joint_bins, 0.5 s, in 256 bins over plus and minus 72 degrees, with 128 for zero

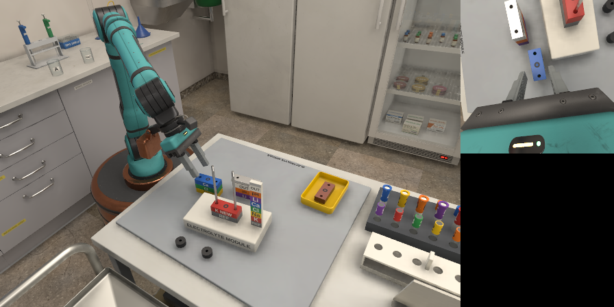R joints 5 5 97 20 56 134, 792 6 93, 39 26 -88, 55 -84 0, 44. Camera 1478 -254 649, -72 38 -58, 50 86 -7

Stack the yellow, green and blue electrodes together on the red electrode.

128 129 133 129 123 127 103
